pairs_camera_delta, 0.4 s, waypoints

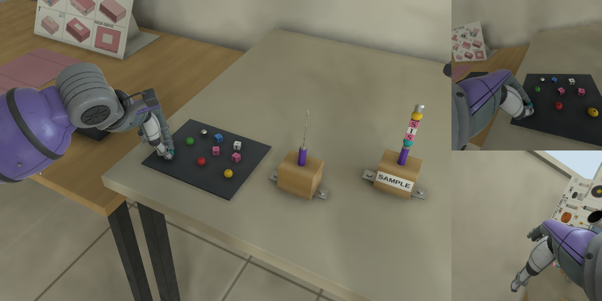R 237 -71 332, -34 -69 65, 94 -17 31, 96, tips 15 -12 123, 21 106 124, 4 106 125, -13 107 122. L -107 -3 757, 37 73 58, -1 62 -78, 2, tips 15 -34 124, 16 -57 126, 6 -44 72, -10 -40 63. Camera 500, -3 -76 -64

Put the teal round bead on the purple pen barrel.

R: position x=+0 y=+0 z=+0 | L: position x=+0 y=-5 z=-4 grip=-2 thumb thumb_x=+1 thumb_y=-7 thumb_z=-2 index index_x=+1 index_y=+6 index_z=-2 middle middle_x=+0 middle_y=+0 middle_z=-3 ring ring_x=+0 ring_y=-1 ring_z=-2
